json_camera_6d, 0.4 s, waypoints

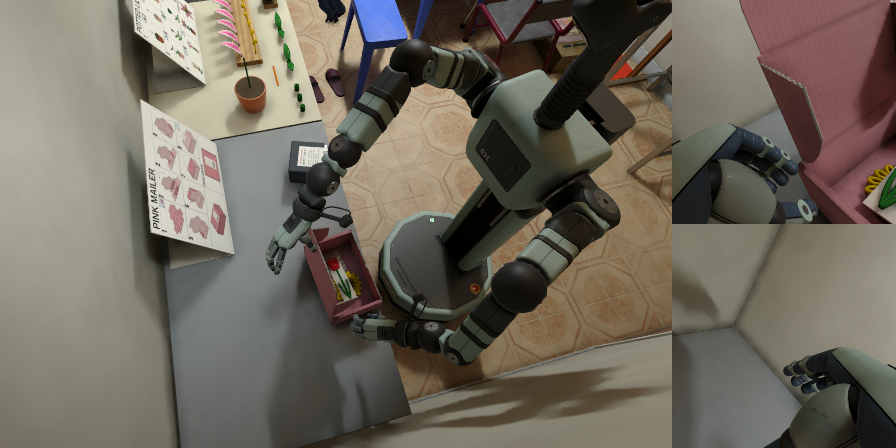R -92 79 890, 4 69 72, -82 43 -37, 81, tips 12 -10 103, 18 89 104, 3 90 105, -10 90 102. L 72 247 1037, -35 -5 94, 94 -7 34, 24, tips 13 -21 105, 17 -57 106, 3 -58 105, -11 -58 102. Base. Camera 1161, 4 -41 -91
{"right": {"position": [-0.092, 0.079, 0.890], "rotation": [0.567, 0.582, -0.582, -0.823, 0.434, -0.368], "gripper": 0.081, "thumb": [0.012, -0.010, 0.103], "index": [0.018, 0.089, 0.104], "middle": [0.003, 0.090, 0.105], "ring": [-0.010, 0.090, 0.102]}, "left": {"position": [0.072, 0.247, 1.037], "rotation": [-0.052, -0.996, -0.076, 0.937, -0.075, 0.342], "gripper": 0.024, "thumb": [0.013, -0.021, 0.105], "index": [0.017, -0.057, 0.106], "middle": [0.003, -0.058, 0.105], "ring": [-0.011, -0.058, 0.102]}, "base": [0.000, 0.000, 0.000]}

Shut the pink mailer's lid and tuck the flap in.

{"right": {"position": [-0.076, 0.119, 0.872], "rotation": [0.593, 0.591, -0.546, -0.805, 0.453, -0.384], "gripper": 0.081, "thumb": [0.012, -0.010, 0.104], "index": [0.017, 0.089, 0.104], "middle": [0.003, 0.090, 0.105], "ring": [-0.010, 0.090, 0.102]}, "left": {"position": [0.048, 0.249, 1.042], "rotation": [-0.282, -0.924, -0.257, 0.884, -0.355, 0.306], "gripper": 0.024, "thumb": [0.013, -0.020, 0.104], "index": [0.017, -0.058, 0.105], "middle": [0.003, -0.058, 0.105], "ring": [-0.010, -0.058, 0.102]}, "base": [0.000, 0.000, 0.000]}
